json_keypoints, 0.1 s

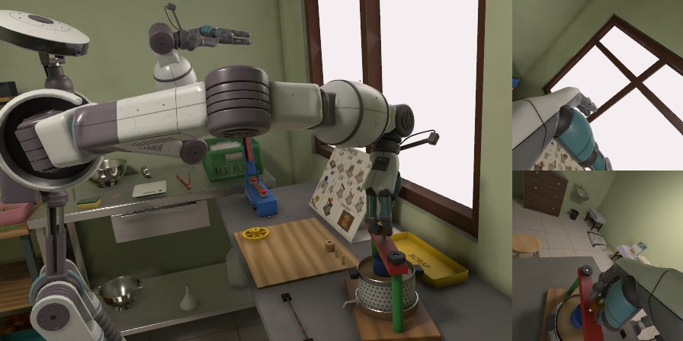R 690 -527 231, 0 2 -100, -86 -51 -1, 15, tips 10 40 151, 35 72 154, 9 79 154. L 612 94 720, 71 -68 -17, -69 -72 3, 119, tips 21 14 152, 30 -130 154, 6 -130 154. Base. Camera 109 -1245 631, 35 90 -26, 92 -38 -11
{"right": {"points": [689.1, -529.3, 350.9, 704.6, -518.3, 231.1, 674.4, -536.0, 230.7], "thumb": [10.0, 40.2, 151.3], "index": [35.2, 72.5, 153.6], "middle": [9.2, 78.5, 154.3]}, "left": {"points": [526.7, 175.8, 740.4, 563.6, 43.5, 721.6, 659.7, 143.8, 717.8], "thumb": [21.4, 13.5, 151.9], "index": [29.9, -129.6, 153.6], "middle": [5.8, -130.1, 154.5]}, "base": [0.0, 0.0, 0.000]}

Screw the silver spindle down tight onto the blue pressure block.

{"right": {"points": [686.9, -528.5, 350.6, 702.9, -516.7, 230.9, 672.2, -534.1, 230.3], "thumb": [9.4, 39.5, 151.1], "index": [35.2, 71.6, 152.4], "middle": [9.4, 79.8, 154.3]}, "left": {"points": [525.2, 176.9, 741.0, 562.1, 44.5, 722.3, 658.2, 144.9, 718.6], "thumb": [21.3, 13.5, 151.9], "index": [29.9, -129.5, 153.6], "middle": [5.8, -130.0, 154.5]}, "base": [0.1, 0.0, 0.000]}
